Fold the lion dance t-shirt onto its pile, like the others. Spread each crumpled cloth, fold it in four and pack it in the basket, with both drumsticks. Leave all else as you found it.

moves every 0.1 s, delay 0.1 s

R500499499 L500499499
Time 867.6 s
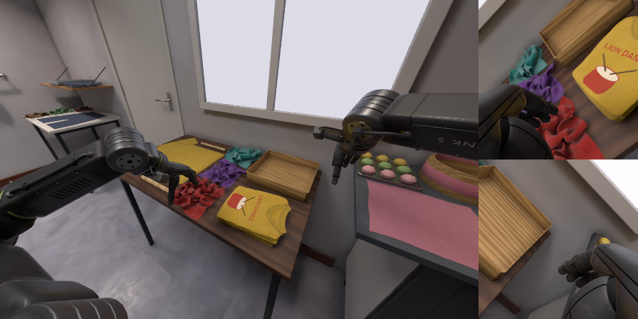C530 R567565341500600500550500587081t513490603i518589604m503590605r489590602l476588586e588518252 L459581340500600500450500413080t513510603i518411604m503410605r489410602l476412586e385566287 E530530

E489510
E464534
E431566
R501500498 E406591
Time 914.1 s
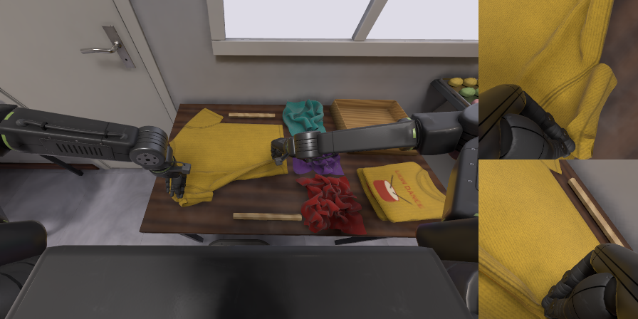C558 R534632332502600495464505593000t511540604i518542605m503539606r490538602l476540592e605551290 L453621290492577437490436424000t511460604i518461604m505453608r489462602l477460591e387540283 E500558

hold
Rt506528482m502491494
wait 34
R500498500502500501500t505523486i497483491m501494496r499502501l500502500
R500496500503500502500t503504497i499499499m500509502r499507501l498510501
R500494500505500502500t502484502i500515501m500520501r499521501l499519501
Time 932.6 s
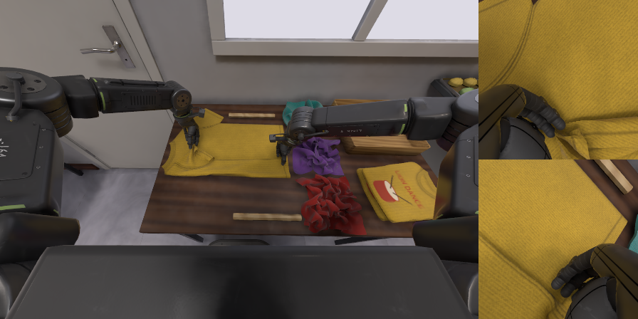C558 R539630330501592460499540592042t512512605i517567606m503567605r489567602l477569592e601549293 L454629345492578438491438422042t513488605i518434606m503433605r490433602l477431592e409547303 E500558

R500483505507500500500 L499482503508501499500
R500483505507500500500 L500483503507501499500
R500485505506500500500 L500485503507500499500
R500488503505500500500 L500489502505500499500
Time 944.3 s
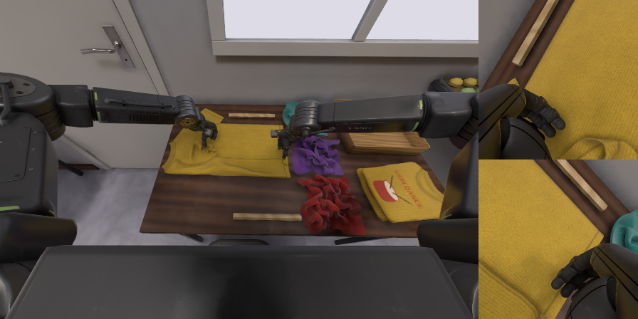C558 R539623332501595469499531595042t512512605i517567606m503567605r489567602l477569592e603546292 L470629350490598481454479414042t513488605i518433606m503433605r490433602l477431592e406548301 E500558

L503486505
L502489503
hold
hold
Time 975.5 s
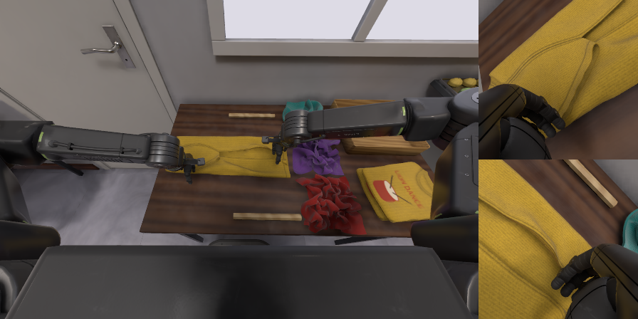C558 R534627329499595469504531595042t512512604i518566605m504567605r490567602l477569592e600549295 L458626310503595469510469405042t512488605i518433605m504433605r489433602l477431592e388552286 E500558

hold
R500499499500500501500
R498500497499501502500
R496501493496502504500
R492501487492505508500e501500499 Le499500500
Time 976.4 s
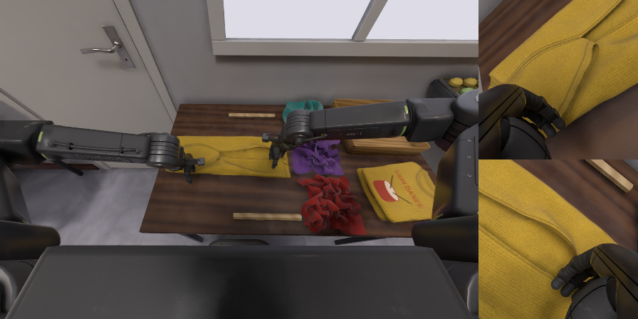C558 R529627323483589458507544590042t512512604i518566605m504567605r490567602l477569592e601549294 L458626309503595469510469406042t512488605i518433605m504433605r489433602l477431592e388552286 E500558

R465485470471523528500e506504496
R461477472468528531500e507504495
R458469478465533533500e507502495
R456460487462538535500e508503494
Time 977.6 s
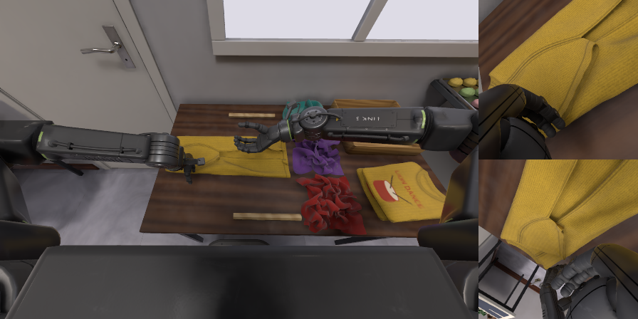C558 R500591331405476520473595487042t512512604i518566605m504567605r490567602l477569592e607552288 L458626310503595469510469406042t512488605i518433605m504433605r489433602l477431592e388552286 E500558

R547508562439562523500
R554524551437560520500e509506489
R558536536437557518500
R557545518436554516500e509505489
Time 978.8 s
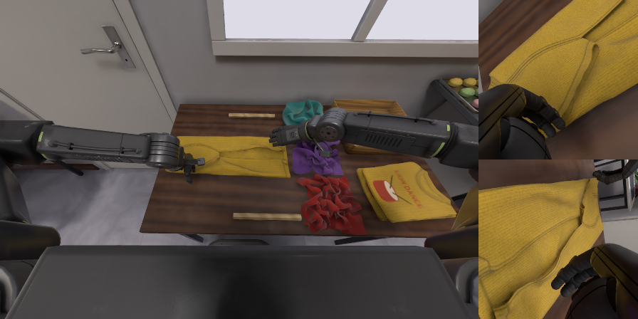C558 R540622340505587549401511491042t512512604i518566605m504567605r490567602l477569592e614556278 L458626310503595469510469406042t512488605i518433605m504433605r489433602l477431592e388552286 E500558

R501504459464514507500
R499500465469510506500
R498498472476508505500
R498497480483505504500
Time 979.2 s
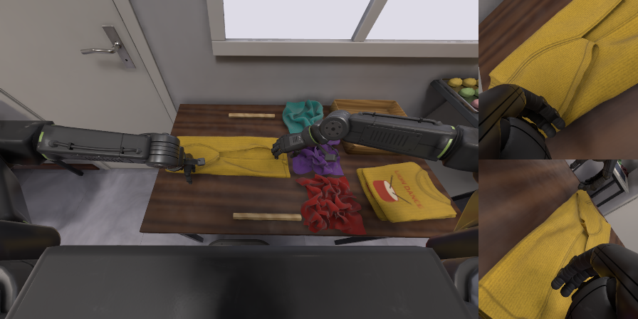C558 R541624326503599513400502504042t512512604i518566605m504567605r490567602l477569592e616556277 L458626310503595469510469406042t512488605i518433605m504433605r489433602l477431592e388552286 E500558

R499498487489503502500
hold
hold
hold
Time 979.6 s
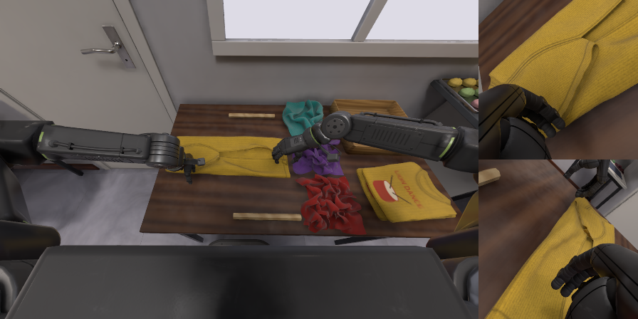C558 R540624322500600500400500507042t512512604i518566605m504567605r490567602l477569592e616557276 L458626310503595469510469406042t512488605i518433605m504433605r489433602l477431592e388552286 E500558

hold
Rt500498500i500502500m500501500r500502500l500502500 L503496504501503500500t500501500i500499500m500499500r500499500l500499500
Rt500496500i500504500m500504500r500504500l500504500 L506494509502506500500t500504500i500496500m500496500r500496500l500497500
R499500499 L510491514503509500500l500497500
R499501499500500501500 L512489516503510500500
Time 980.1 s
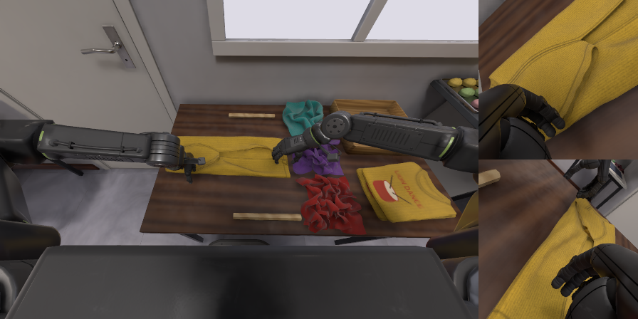C558 R540624322500600500400500507045t512511604i518568605m504568605r490569602l477571592e616557276 L459626311502595470508469405044t512489605i518432605m504432605r489432602l477430592e389552287 E500558

L515488518504512500500l500499500
R500501499 L517487520504513499500
R500501499 L519486522504515499500
L520485523505516499500
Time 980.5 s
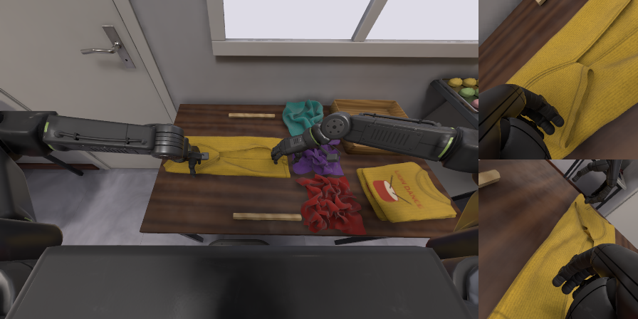C558 R540624322500600500400500507050t512508604i518570605m503571605r490571602l477573592e616557276 L462623315499596472499472404050t512492605i518429605m504429605r489429602l477427592e391550289 E500558

R499501500 L522485523505517499500
R499502500 L523486524505518499500e517489514
L525486524505519499500
R499502499 L527487524505519498500
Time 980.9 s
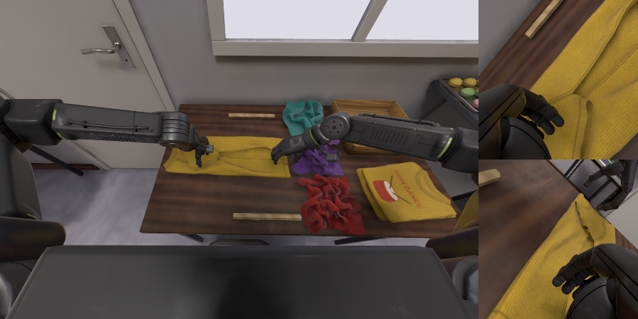C558 R540624322499600500400500507050t512508604i518570605m503571605r490571602l477573592e616557276 L469618323495597478480477405050t512492605i518429605m504429605r489429602l477427592e395548293 E500558

R499502499501500501500 L529488524505520498500
L530490523505520497500
R499502499 L531493522505521497500
L532495521505521497500
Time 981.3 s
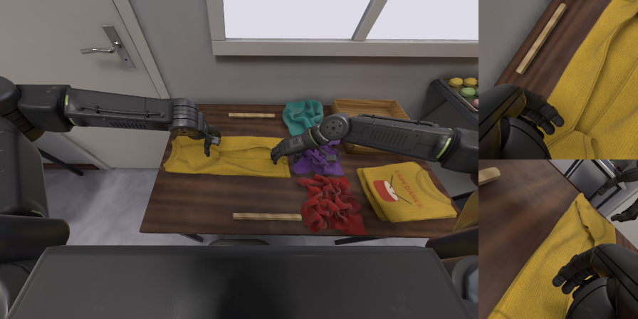C558 R540625322499600500400499507050t512508604i518570605m503571605r490571602l477573592e616558276 L476615330493598482463481409050t512492605i518429605m504429605r489429602l477427592e401545297 E500558

R500502499500499500500 L534497521505522497500
R500502499 L535498520505522497500e525501515
R499502499500499501500 L536499520505522497500e527501515
R499502499e499499502 L537500520505522496500e528503515
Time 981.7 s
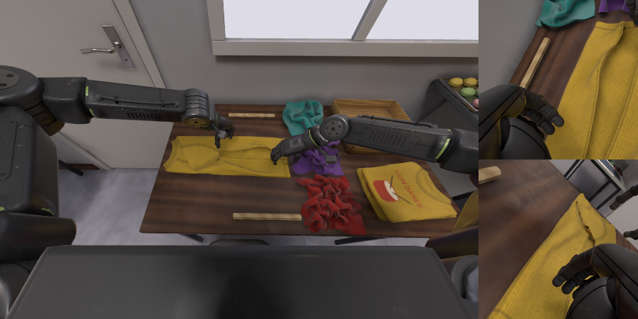C558 R540626322499600500400499507050t512508604i518570605m503571605r490571602l477573592e616558276 L486614337492599489443486419050t512492605i518429605m504429605r489429602l477427592e407545302 E500558

R499502499 L538500519504522496500
R499502499 L539501518504523496500
L540502517503522496500
R499502499 L540502516503522495500
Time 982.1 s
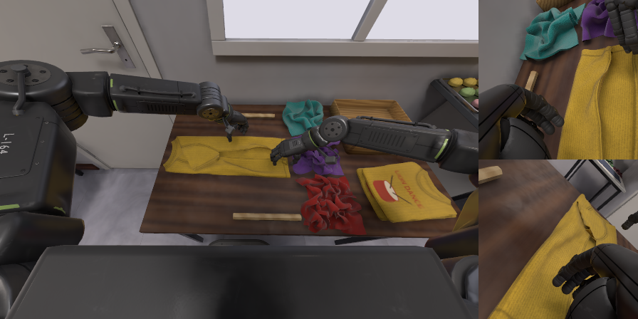C558 R539627322498600500400498506050t512508604i518570605m503571605r490571602l477573592e615558276 L499614344494600495423492436050t512492605i518429605m504429605r489429602l477427592e416546306 E500558

L540502514503521495500
R499502499500500501500 L540503511503521496500
L539503508502520496500
R499501499 L538504506502519496500
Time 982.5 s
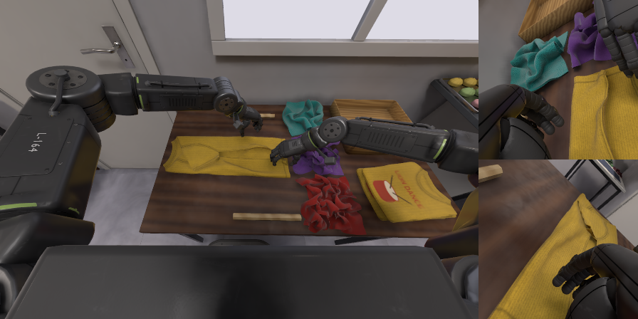C558 R539627322498600500400498506050t512508604i518570605m503571605r490571602l477573592e615558276 L510614349497600498412496453050t512492605i518429605m504429605r489429602l477427592e426551310 E500558

R499501499 L537506504501518496500e535520505
R499501499 L536509502501517497500
R498501499 L535514501501516497500
R498501499 L534519500501516497500
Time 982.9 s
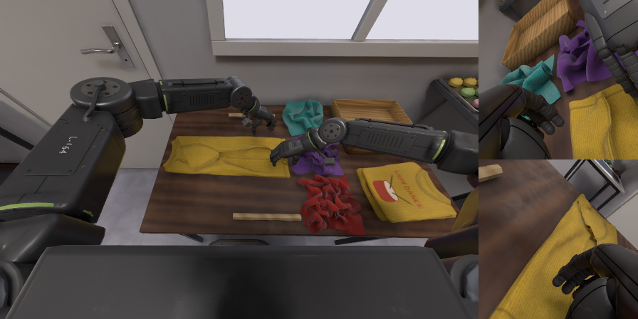C558 R539628322497600500400497506050t512508604i518570605m503571605r490571602l477573592e615559276 L523616351500600500404500474050t512492605i518429605m504429605r489429602l477427592e436557311 E500558

R498501499 L532522500501514497500
R499501499 L530524500501513498500
L527523500501512498500
R499501499 L524520499501510498500
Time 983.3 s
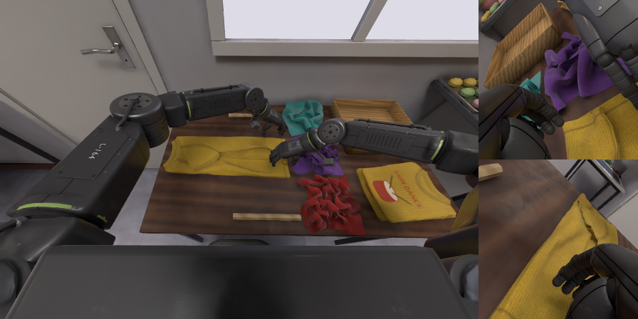C558 R539629322497600500400497506050t512508604i518570605m503571605r490571602l477573592e615559277 L533623351503600500401503489050t512492605i518429605m504429605r489429602l477427592e448565311 E500558

R499500499500500501500 L516514499501507499500
hold
L503503498
hold
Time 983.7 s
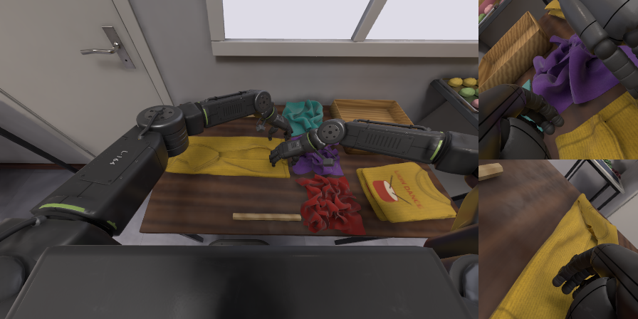C558 R539629322496600500400496506050t512508604i518570605m503571605r490571602l477573592e615559277 L540628352504600500400504498050t512492605i518429605m504429605r489429602l477427592e457570309 E500558

hold
hold
L499499499
hold
R498499498
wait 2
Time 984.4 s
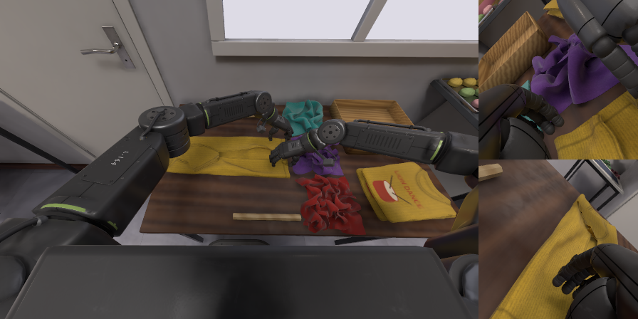C558 R539629322496600500400496506050t512508604i518570605m503571605r490571602l477573592e615559276 L540629351504600500400504498050t512492605i518429605m504429605r489429602l477427592e457570309 E500558

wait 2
R498501499 L498501498
R498503498 L497504498
R497506497500499499500 L496506497
R496508496 L495508496
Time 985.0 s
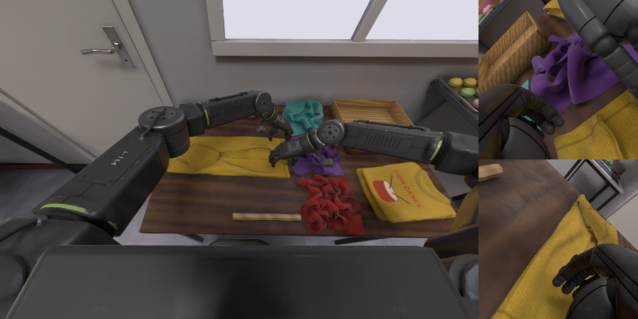C558 R538629322496600500400496506050t512508604i518570605m503571605r490571602l477573592e615560277 L540629351504600500400504498050t512492605i518429605m504429605r489429602l477427592e457571309 E500558

R496508496 L495509496
R496508495 L495510496
R496508496 L495509496
R496507496 L496507496
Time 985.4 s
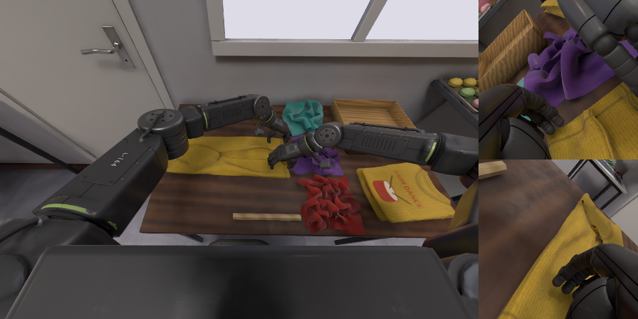C558 R538632321496600500400496505050t512508604i518570605m503571605r490571602l477573592e614561277 L539631351504600500400504498050t512492605i518429605m504429605r489429602l477427592e456572308 E500558

L496505497
hold
hold
L499499499
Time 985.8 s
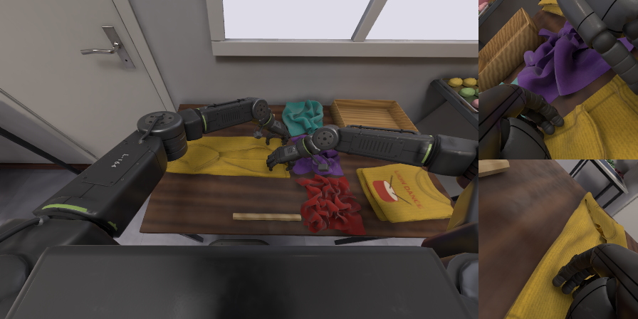C558 R537634320497600500400497505050t512508604i518570605m503571605r490571602l477573592e614561278 L538634350504600501400504498050t512492605i518429605m504429605r489429602l477427592e455574308 E500558

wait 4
L499499498
L498499498
hold
hold
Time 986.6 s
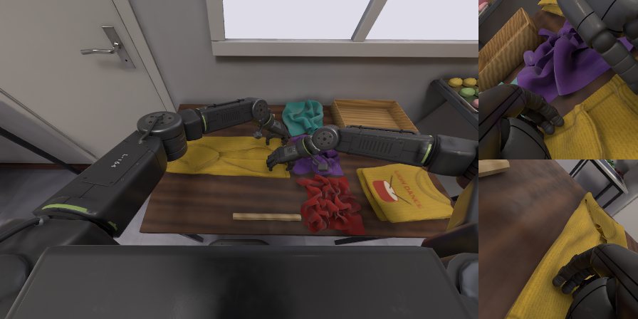C558 R537634320497600500400497505050t512508604i518570605m503571605r490571602l477573592e614561278 L538634350504600500400504498050t512492605i518429605m504429605r489429602l477427592e455574308 E500558

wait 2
R499501499 L499500499
L499501499
R499502499 L499502499
R499502499 L499503498
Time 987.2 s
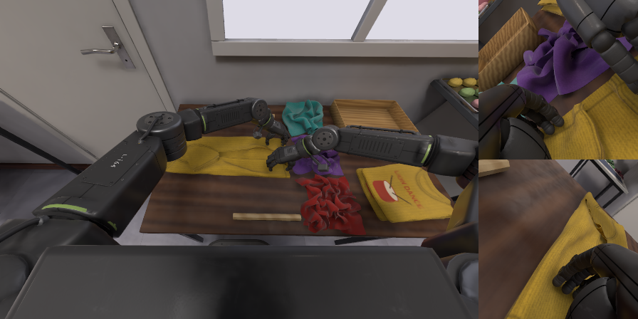C558 R537634320497600500400497505050t512508604i518570605m503571605r490571602l477573592e614562278 L537634350504600500400504498050t512492605i518429605m504429605r489429602l477427592e455574308 E500558

R499503499 L499503498
L499503498
L499503499
L500503499
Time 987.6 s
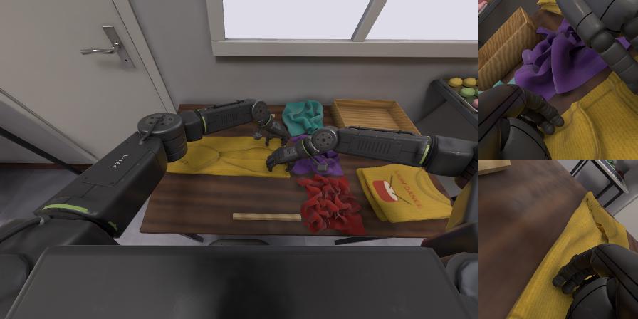C558 R537635320497600500400497505050t512508604i518570605m503571605r490571602l477573592e613562278 L537635350504600500400504498050t512492605i518429605m504429605r489429602l477427592e455574308 E500558

R499500499t501500500
hold
hold
Rt500504500i500497500m500497500r500497500l500498500 Lt501497500i500503500m500503500r500503500l500502500
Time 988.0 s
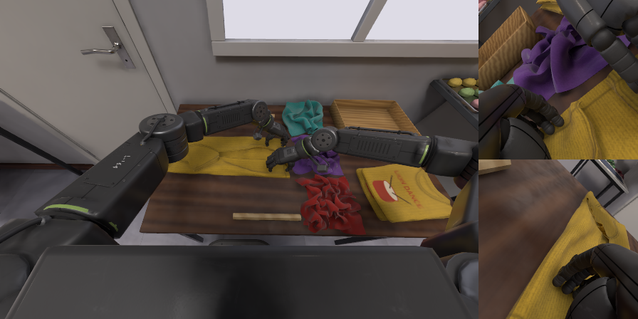C558 R537635320497600500400497505050t512508604i518570605m503571605r490571602l477573592e613562278 L538636350504600501400504498050t512492604i518429605m504429605r489429602l477427592e456575308 E500558

R498501499t500506500i500495500m500495500r500495500l500496500 L498502499t500495500i500505500m500505500r500505500l500505500
R497501499i500495500r500495500 L496502499i500505500
R496501499t500505500i500495500m500495500r500495500l500496500 L495502499t500495500i500505500m500505500r500505500l500504500
R496501500t500504500i500495500m500495500r500495500l500496500 L495502498t500495500i500505500m500505500r500505500l500504500
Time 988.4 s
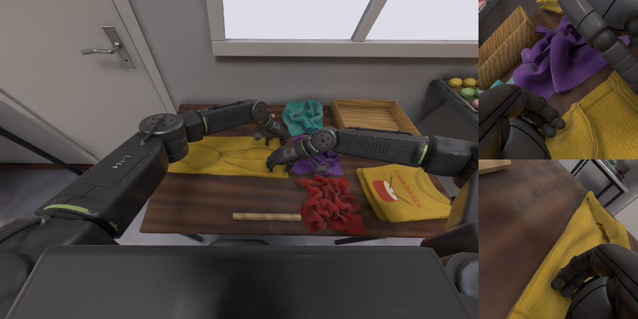C558 R536636320497600500400497505042t512512604i518566605m504567605r490567602l477569592e613562279 L537636350503600501400503498045t512491604i518433605m504433605r489433602l477432592e456575308 E500558

R496501500t500504500i500495500m500495500r500495500 L495502499t500495500i500505500m500505500r500505500l500504500
R495501500t500504500i500495500m500495500r500495500l500496500 L495502499t500495500i500505500m500505500r500506500l500504500
R495502500t500504500i500495500m500495500r500495500l500496500 L494502499t501495500i500505500m500505500r500506500l500504500
R495501500t500504500i500495500m500495500r500496500 L494502499t501495500i500505500m500505500r500506500l500504500
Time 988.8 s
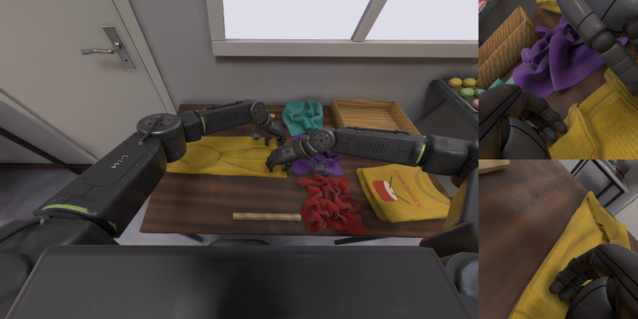C558 R535636320497600500400497505033t512515604i518560605m504561605r490560602l477564592e613562280 L536636350504600501400504498035t512487604i518439605m504439605r489440602l477437592e454575308 E500558

R495501500t500505500i500495500m500495500r500496500l500496500 L494502499t500495500i500505500m500505500r500506500l500505500
R495501499i500494500m500495500r500496500l500496500 L495502499t500495500i500506500m500505500r500506500l500505500
R495502499t501505500i500494500m500495500r500496500l500495500 L495502499t500496500i500506500m500505500r500506500l500505500
R495502499t501505500i500494500m500495500r500496500l500495500 L494502499t500496500i500506500m500505500r500506500l500505500
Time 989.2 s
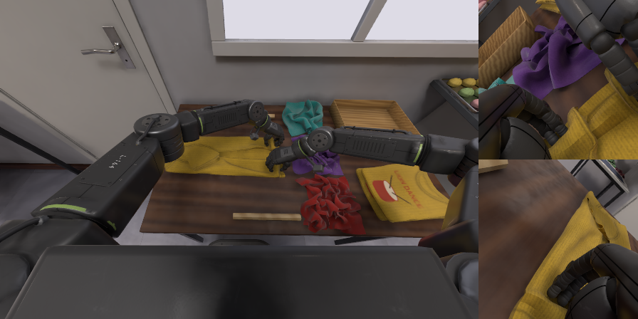C558 R534636321497600500400497505025t512518605i518555606m504555605r490556602l477560592e612563280 L535636350504600501400504498025t512482604i518444606m504445605r489447603l477442592e453575308 E500558

R495501499t501506500i500493500m500495500r500496500l500494500 L494502499t500495500i500506500m500505500r500506500l500505500
R495501500t501506500i500493500m500495500r500496500l500494500 L494502499t501495500i500507500m500505500r500506499l500505500
R495502500t501507500i500492500m500495500r500496500l500494500 L494503499t501495500i500507499m500505500r500506499l500505500
R495502500t501508500i500492499m500495500r500496500l501494500 L494503499t501495500i500508499m500505500r500506500l500506500
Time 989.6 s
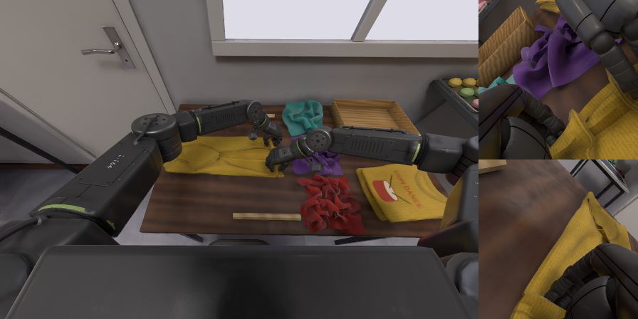C558 R533636321497600500400497505015t512521605i518548606m504549606r490550602l476552592e611563281 L534636350504600501400504498014t512478604i518451606m504451605r489455602l477449592e451575309 E500558

R495502500t500506500i500492498m500494500r500495500l501494500 L494502499t500495500i500507499m500505500r500505500l500506500
R495501499t500503499m500494500r500495500l500494500 L494502499t500495500i500506499m500505500r500505500l500506500
Rm500494500r500495500l500494499 Lt501494500i500507498m500506500l500506500
Rm500494499r500495500l500494499 Lt501493500m500506499l500505500
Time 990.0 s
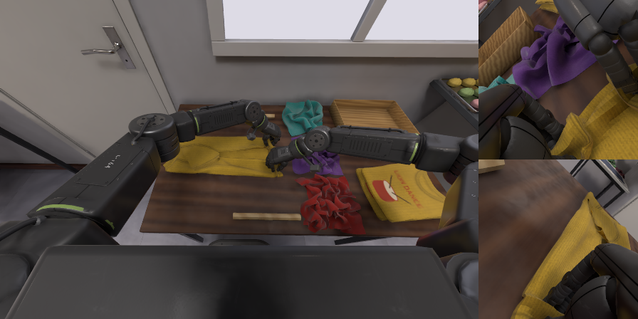C558 R532636321497600500400497505008t512521606i518540605m504543606r490544602l477545592e611563282 L532636350504600501400504498006t512475605i518456606m504456606r489460603l476456592e450575309 E500558

R498502500t501514497i499496498m500498498r500494500 Lt501494499i499504499m500502499
Rt502521495i499493497m500498497 Lt501486496i498508497m500504497
Rt503525492i499491496m500497497 Lt502479493i498512495m500507496
Lt503477491i498514494m501508496
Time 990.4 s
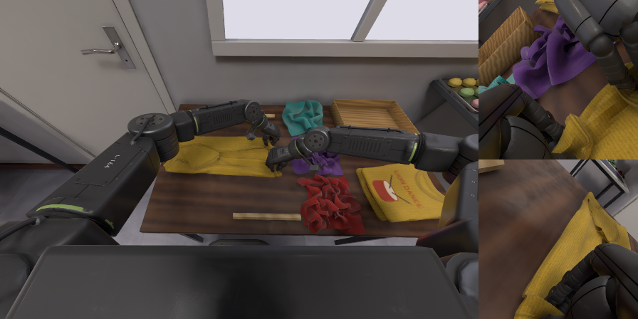C558 R531636321497600500400497505003t512525605i518540605m503542605r490539603l477540591e611563282 L532636350504600501400504498004t512474605i518456606m503457606r489461603l476460592e450575309 E500558

Rt503522492i497489495m501495498 Lt503477492
hold
R499501499i495491496 Li495511495
hold
Rt502523492
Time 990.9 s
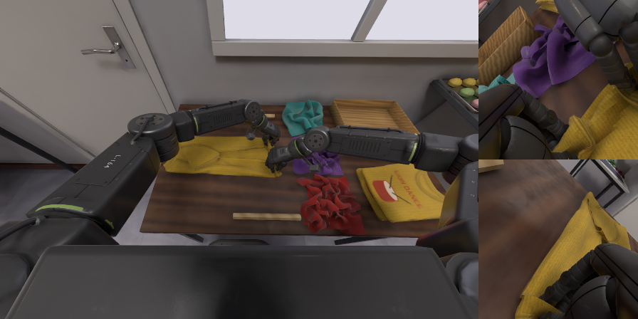C558 R531636321497600500400497505003t512526605i522539605m504542605r489539603l477540591e611563282 L532636350504600501400504498003t513474605i522458605m504457606r489461603l476460592e450575309 E500558

R498498499 L498500499
R496490499500500499500 L496492499
R493480499 L493482499
R490472499m500494497 L490473499500500499500r501501499
R487468498500500498500 L488468499m499509496
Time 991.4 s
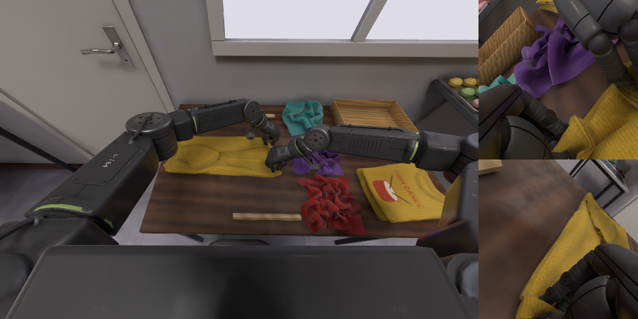C558 R531634320497600500400497505002t512526605i522539605m504542605r489539603l477540591e610562282 L531634350504600501400504498003t513473605i522458605m505456606r489461603l476460592e448574309 E500558

R485468499 L485467499
R483469499500500497500 L484468499499500498500
R482469500500500497500 L482469500i494511495
R480469500500500497500 L480470500499500498500
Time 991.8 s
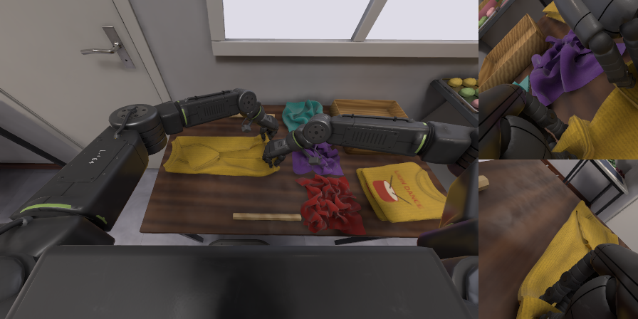C558 R528626320499600500400499505002t512526605i522539605m504542605r489539603l477540591e610558284 L528626350504600501400504498003t513474605i522458605m502457606r489461602l476460592e442569310 E500558

R478470499500500497500e486483516 L478470500500500498500i496513494e477485501
R476472499500500496500 L476471499
R474473499500500496500 L474472499500500498500
R472474499500500496500 L472474499t502476491
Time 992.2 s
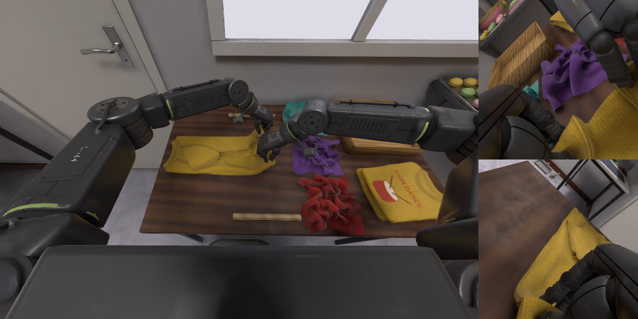C558 R521615321503600500400502505002t512526605i522539605m504542605r489539603l477540591e606553288 L522616350507600501400507498003t512473605i520458606m502457606r489461602l476460592e435565310 E500558

R471475499500500496500 L471475500500499498500i495512495
R470477500500500496500 L470477500500499498500m502509496
R468479500500500495500 L469479500500500497500
R467481500500500495500 L468481500499500497500
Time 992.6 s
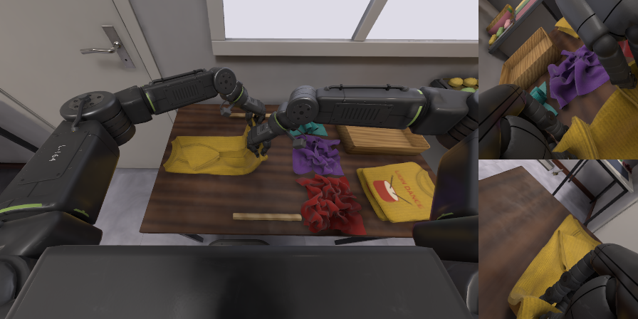C558 R513608321507600500400507505002t512526605i522539605m504542605r489539603l477540591e600548294 L514608350509600501400509497003t512474605i522459605m501457606r489461602l476460592e426561309 E500558

R466483499500500495500e466484521 L467482500
R469485499500500495500e468484518 L469485499499500498500
R478489499 L478490499
R487494499 L488494499500500499500
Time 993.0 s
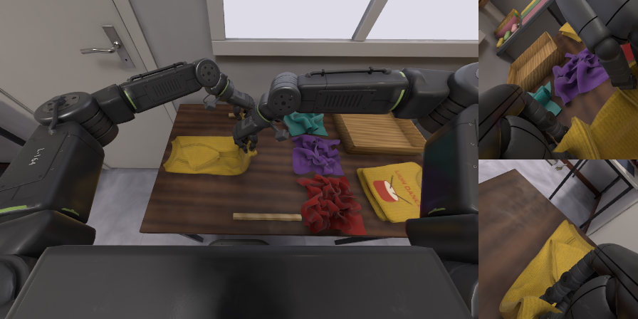C558 R505603321512599500401512505002t512526605i522539605m504542605r489539603l477540591e591543300 L505603351511599500401511497003t512474605i521459605m501458607r489461602l476460592e418560306 E500558

L495498499
Ri495491496
hold
hold
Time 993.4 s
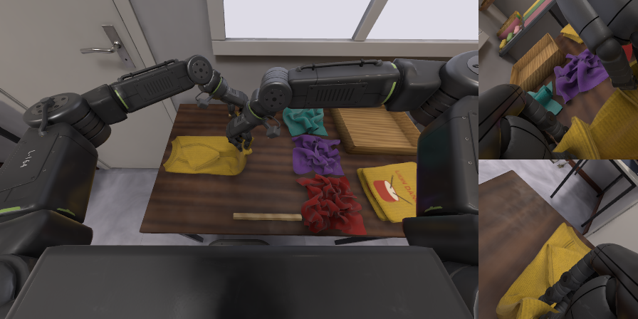C558 R500601321514599500401514505002t512526605i522539605m504542605r489539603l477540591e587541302 L501601351512599500401512497003t512474605i521459605m501458607r489461602l476460592e415560305 E500558

hold
hold
R501500499
L501500499
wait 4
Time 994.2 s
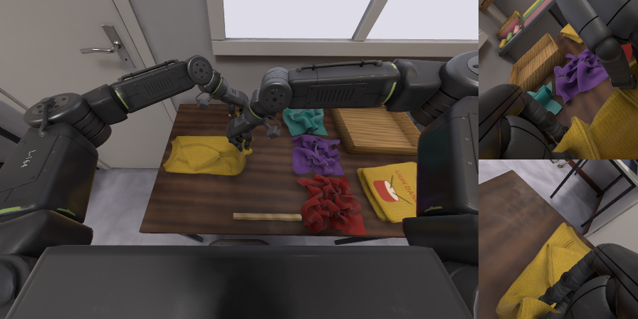C558 R500601321514599500401514505002t512526605i522539605m504542605r489539603l477540591e588541302 L501601351512599500401512497003t512474605i521459605m501458607r489461602l476460592e416560305 E500558

R501499499 L501499499
R503499499 L503499499 B500502500
R506499498 L505499499e506498503 B500505500
R508500498 L508499499e508496504 B500508500
R510500499 L510499499 B500509500
R512500499 L512499499 B500511500
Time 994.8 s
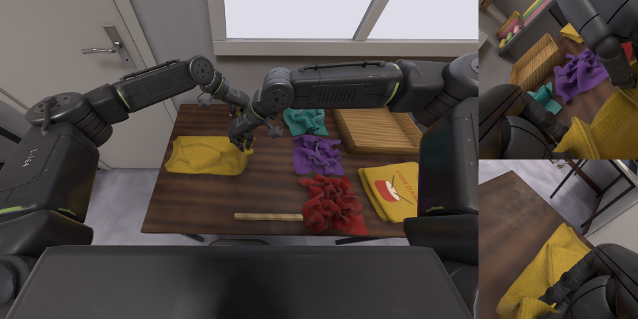C558 R502601321514599500401514505002t512526605i522539605m504542605r489539603l477540591e588541301 L502601351512599500401512497003t512474605i521459605m501458607r489461602l476460592e416560306 E500558

R516499499 L516499499 B500513500
R518499499 L518499499 B500514500
R519499499 L519499499 B500515500
R520500499 L520499499 B500516500
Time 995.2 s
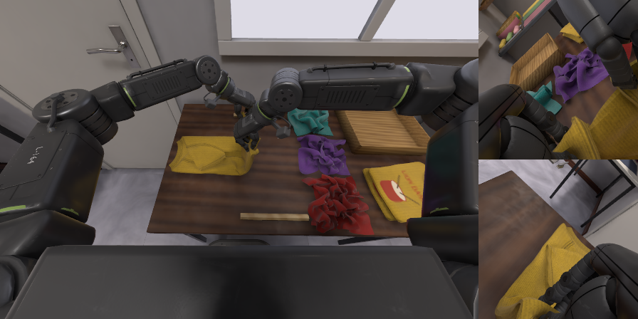C558 R505601321514599500401514505002t512526605i522539605m504542605r489539603l477540591e592542299 L506601351512599500401512497003t512474605i521459605m501458607r489461602l476460592e419559307 E500558

R521500499 L521500499 B500517500
R521500499 L522500499 B500517500
R522499499 L522500499 B500517500
R521499499 L522499498 B500516500
